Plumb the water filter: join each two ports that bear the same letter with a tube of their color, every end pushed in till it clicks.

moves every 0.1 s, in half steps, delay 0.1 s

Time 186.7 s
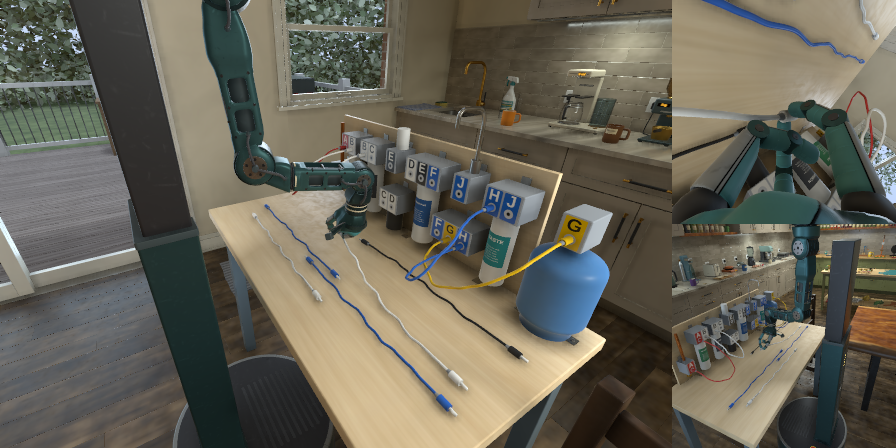C528 R505623475474572564484431571022t500529607i513507653m488507652e455558432

R544448547496538514500
R534456544499538512500
R529460541499538512500
R523466539501538513500
R523472537501538513500
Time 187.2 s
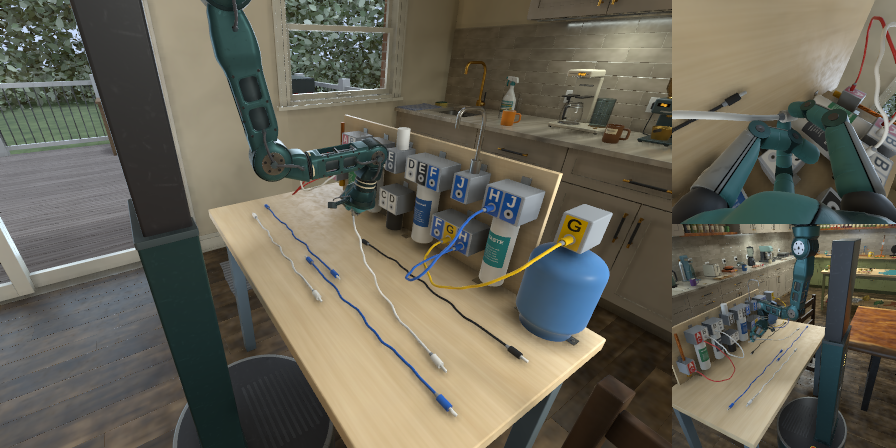C528 R515611486489571569517433572022t500529607i513507653m488507652e462557436

R519476536503538513500
R518476536503540513500
R514476535503540513500
R513476537503538513500
R511472538505538514500
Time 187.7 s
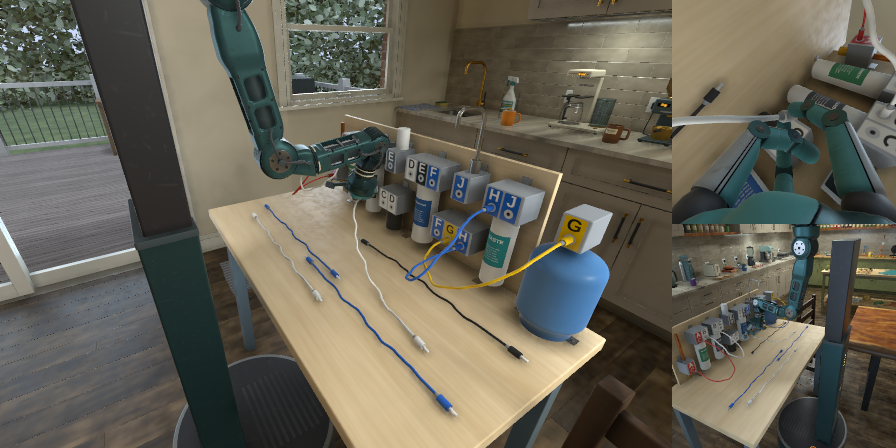C528 R519605496506570571548435560022t500529607i513507652m488507652e464556438

R511466538505538512500
R508460539505538512500
R506454541507538512500
R501448542510538511500
R497442543510538511500
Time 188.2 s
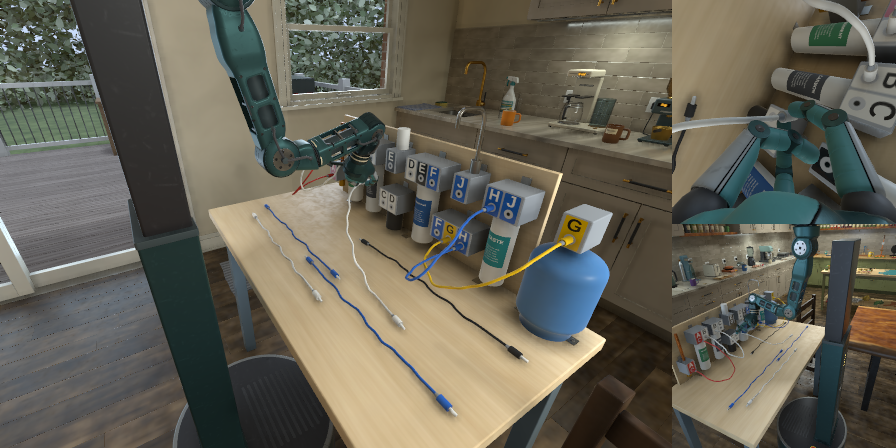C528 R522594506523568570571439536022t500529607i513507652m488507652e465556440

R493440542508536508500
R494442538508532508500
R494452530507524506500
R496464522505518505500
R497480512503510503500
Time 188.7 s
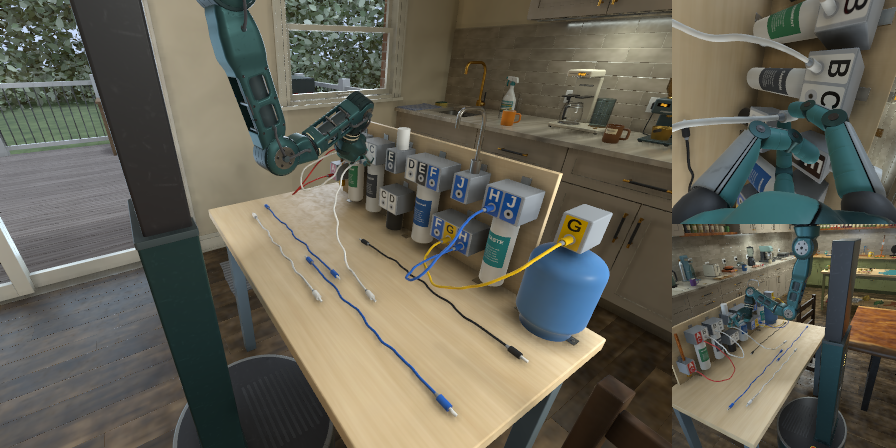C528 R520580515537565566581443512022t500529607i513507652m488507652e464556442

R501492504
R500498500502500501500
hold
hold
hold
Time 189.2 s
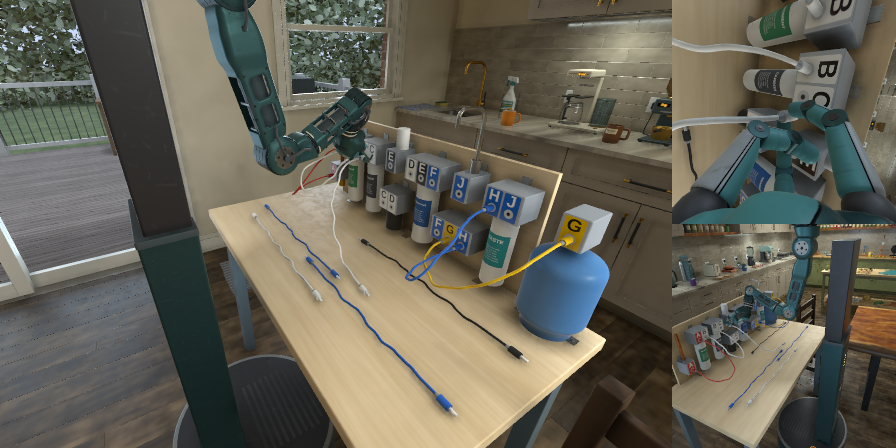C528 R520580515537565567581443511022t500529607i513507652m488507652e464556442

hold
hold
R497504510500502500500
R497510518
R497514526500502500500
R497516528500502500500
